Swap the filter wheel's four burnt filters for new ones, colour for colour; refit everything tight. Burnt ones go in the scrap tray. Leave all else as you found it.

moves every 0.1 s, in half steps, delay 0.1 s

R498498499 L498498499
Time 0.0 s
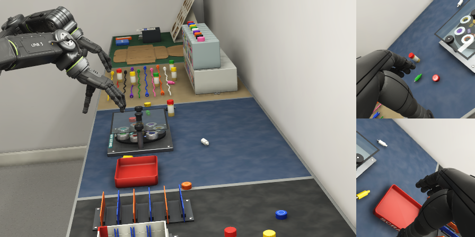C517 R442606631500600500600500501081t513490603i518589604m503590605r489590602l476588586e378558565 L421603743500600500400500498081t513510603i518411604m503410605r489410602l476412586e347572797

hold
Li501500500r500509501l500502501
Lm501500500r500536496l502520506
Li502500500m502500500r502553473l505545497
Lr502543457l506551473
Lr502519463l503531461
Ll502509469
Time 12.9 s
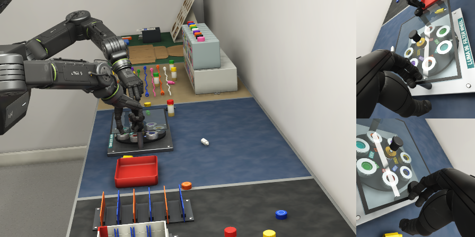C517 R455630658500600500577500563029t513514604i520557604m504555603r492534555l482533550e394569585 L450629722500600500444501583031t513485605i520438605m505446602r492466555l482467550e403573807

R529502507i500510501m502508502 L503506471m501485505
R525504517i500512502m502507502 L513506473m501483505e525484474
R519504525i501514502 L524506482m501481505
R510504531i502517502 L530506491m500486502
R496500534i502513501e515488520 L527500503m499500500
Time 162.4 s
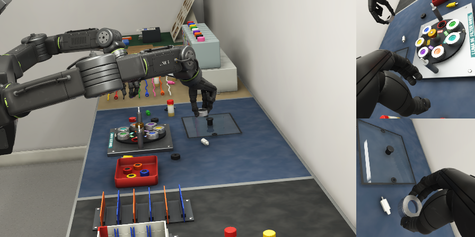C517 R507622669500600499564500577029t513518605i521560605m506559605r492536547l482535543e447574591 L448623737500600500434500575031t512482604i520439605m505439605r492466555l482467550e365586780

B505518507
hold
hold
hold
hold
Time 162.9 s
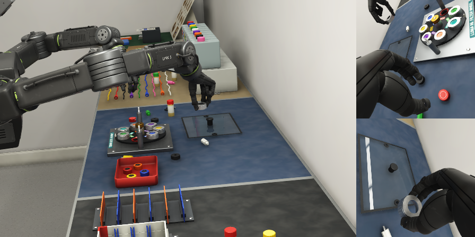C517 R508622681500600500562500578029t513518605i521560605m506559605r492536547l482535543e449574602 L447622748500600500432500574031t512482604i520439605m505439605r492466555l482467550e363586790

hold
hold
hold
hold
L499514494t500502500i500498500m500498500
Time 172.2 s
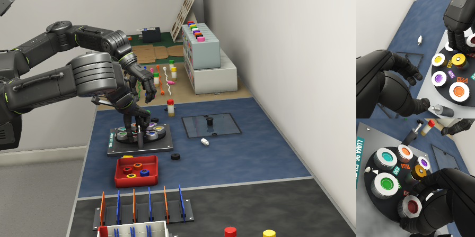C517 R457641676500600500551500586033t513516605i521562605m506561605r492536547l482535543e444572585 L462622712500600500414500552029t512482604i520440605m505440605r492466555l482467550e390577778

R497478501t500498500i500502500
R498474499t500498500r500500501l500500501
Rt500499500r500500503l500499503
R498490499t500501500r500499503
Rt500501500i499500500r500498505l500498504
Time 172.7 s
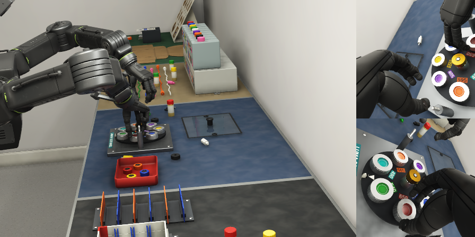C517 R457638677500600500553500585037t513514605i521564605m506563605r492536549l482534544e443570585 L462622712500600500414500552029t512482604i520440605m505440605r492466555l482467550e390577778

Rr500499503l500500503
Rr500500503
Rt500504500i500497500m500497500r500500503l501499503
Rt500509500i500491500m500492500
Rt500506499i500496500m500497500
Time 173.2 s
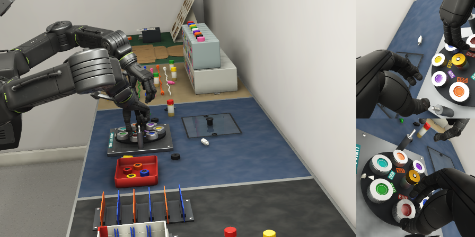C517 R457637677500600500553500585032t513517605i520562605m506562605r492534554l482533549e443570585 L462622712500600500414500552029t512482604i520440605m505440605r492466555l482467550e390577778

Rt502525492i499488497m499489496r500500499l500500499
Rt500503500i500496500m500496500r500500501l500501500
Rt499499501i500497500m500497501r500500501
Rt499499501i500499500m500499500r500500501
Rt503526488i498486495m499487494r500500498l500500498
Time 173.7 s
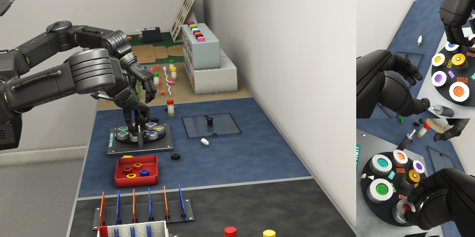C517 R457637677500600500553500585013t513528604i520553605m505553605r492534556l482533550e443570585 L462622712500600500414500552029t512482604i520440605m505440605r492466555l482467550e390577778

R498500499t500505499i500498500m500497499r500500499l500499500
R497504501t502516492i499492497m500491497r500500498l500500499
R497508501t499486505i501505502m501506504r500500501l500500501
R497512501m500506503
R497514501
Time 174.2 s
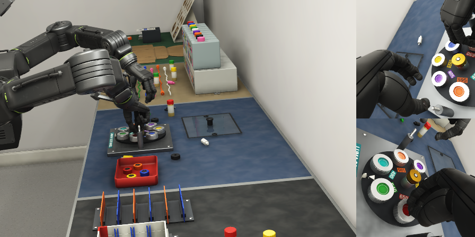C517 R457638677500600500553500585000t513536602i519549604m505548604r492534554l482533549e443571585 L462622712500600500414500552029t512482604i520440605m505440605r492466555l482467550e390577778

R497516498
R497522498t500495501i501504501m500503501
R497526498t500494501i501505501
R498530499t500493501
Rt500493502i501506502m501504502
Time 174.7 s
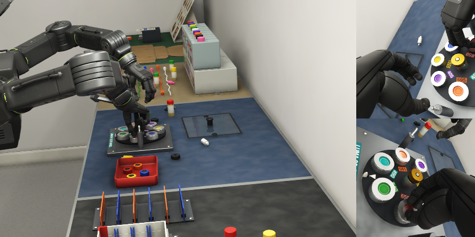C517 R457639677501600501553499585007t512530603i519549604m505551604r492534555l482533550e444572585 L462622712500600500414500552029t512482604i520440605m505440605r492466555l482467550e390577778

Rt501492502
Rt501503500i501502501m500499500
Rt502515495i500496499m500494498r500500498l501500498
Rt504523490i499491497m499489495
R497524498i499492497m499491496 L504500501t500501500i500499500m500499500
R496510495t501506497i499498500m500500499 L519500503500498500500
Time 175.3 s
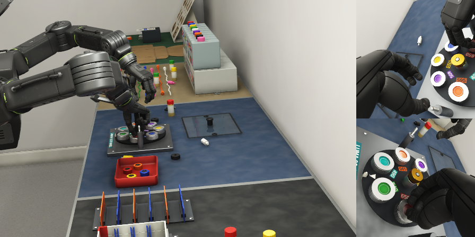C517 R457639677501600501553499585000t514539600i519548603m505545602r492534554l482533548e444572585 L462622712500600500414500552029t512482604i520440605m505440605r492466555l482467550e390577778

R498488492497502501500t500489503i501508503m501510503r500500501l500500501e496484499 L539502502i500499500e523496484
R509460490499506502500t499478505i501513504m501516504r500500502e489472495 L567504504500496500500
R527432489500512500500t499479504i501513502m501514503e483460493 L591508508500494500500
R541408489500516500500t499486502m500508501l500500501 L613510511501492498500
R547398488500520500500t500494501i500503500 L626512513501492498500
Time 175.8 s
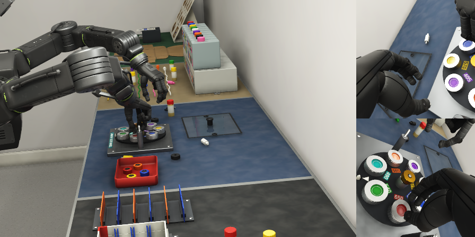C517 R459634676500600500556500583022t513524604i520558605m505558605r492534555l482533549e442568584 L473624713499600500413499550031t512482604i520439605m505439605r492466555l482467550e396577774

R547402488500520500500 L634514513501492498500
R542414487500518500500 L634516513499490497500
R533434491498514499500 L622518512e577530405
R523450494498510499500 L604522510501492496500
R511472498 L570528507502494497500
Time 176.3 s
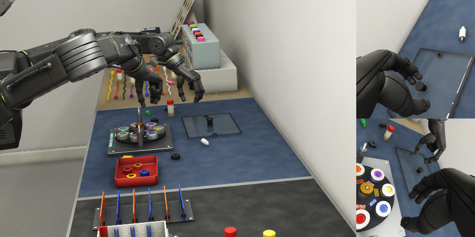C517 R470614674500600500567500574031t512518605i520561605m505561605r492534555l482533550e438561583 L503627717499600500410499544031t512482604i520439605m505439605r492466555l482467550e414583757

L538532504
R498496499 L515524503
hold
hold
hold
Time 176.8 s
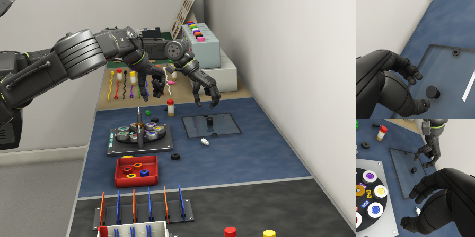C517 R472610673500600500568500573031t512518605i520561605m505561605r492534555l482533550e438559583 L513632718500600500409500542031t512482604i520439605m505439605r492466555l482467550e420588746

L501512498
L507528497
L511544495
L511552495
L505546496
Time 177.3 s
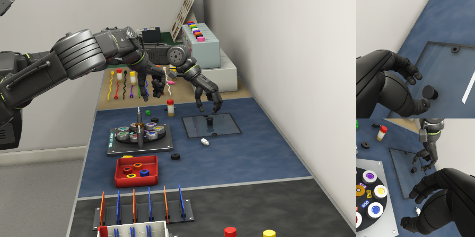C517 R472610673500600500568500573031t512518605i520561605m505561605r492534555l482533550e438559583 L515638717500600500409500542031t512482604i520439605m505439605r492466555l482467550e421591744

L501536498
L497528501
L497522501
hold
hold
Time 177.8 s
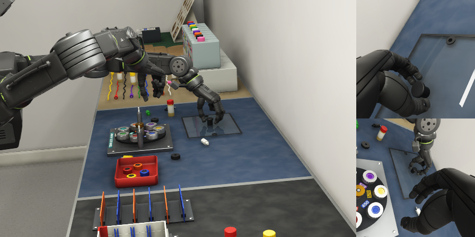C517 R472610673500600500568500573031t512518605i520561605m505561605r492534555l482533550e438559583 L515646717500600500409500542031t512482604i520439605m505439605r492466555l482467550e422596742

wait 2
L496498499
Lt501498500i500503500m500503500
Lt501492500i500508500m500508500
Lt500489500i500512500m500512500
Lt500490500i500505500m500505500
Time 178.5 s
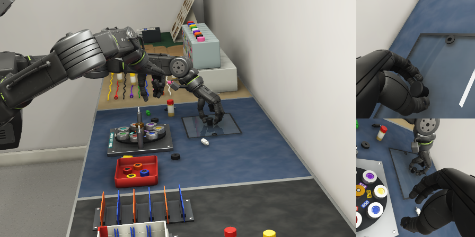C517 R472610673500600500568500573031t512518605i520561605m505561605r492534555l482533550e438559583 L515646717500600501409500542022t513478604i520444605m505444605r492466555l482467550e422596742

Lt500503500i500505500m500505500
Lt500499499i499502499m500501499
Lt501494498i499504498m499504498r500500498l500500499
Lt501487496i499505497m499505497l500500498
Lr500500497
L496496499i499506498m500505498l501500498
L496492499r500500498l501500498
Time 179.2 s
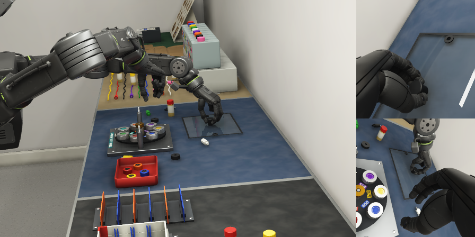C517 R472610673500600500568500573031t512518605i520561605m505561605r492534555l482533550e438559583 L515646717500600500409500542011t513473603i520449604m505450604r492466553l482467548e422596742

L496486499r500500498
L497480501r500500498l500500498
L497466501
L496448499r499500498l500500498
L491422496e499456502
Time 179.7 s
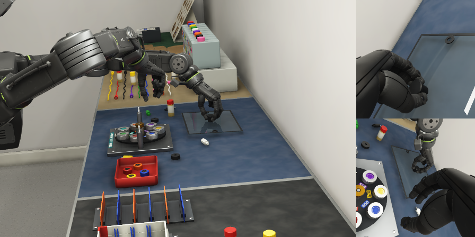C517 R472610673500600500568500573031t512518605i520561605m505561605r492534555l482533550e438559583 L516642717500600500409500542011t513473603i520449605m505449604r492466550l482467545e422595742

L483404493
L455406481r500499499l500499499
L425422468
L397452457
L384478450499502502500e447458571
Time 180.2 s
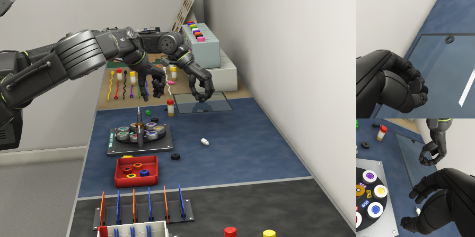C517 R472610673500600500568500573031t512518605i520561605m505561605r492534555l482533550e438560583 L507624713501600501409500542011t513473603i520449605m505449604r492466548l482466543e418583749

L377494446r500499499l500499499e450464560
L378500444e456468547
L378500444e461470536
L378498444499502502500t500491497r500499499
L383500448
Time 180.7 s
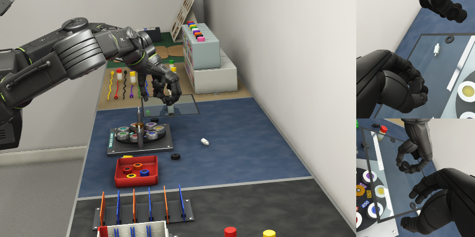C517 R472610673500600500568500573031t512518605i520561605m505561605r492534555l482533550e438559583 L480623701501600501410500543011t513473603i520449605m505449604r492465547l482465543e407574763

L393500452
L413500461
L436498469
L463498483e496490499
Re498494503
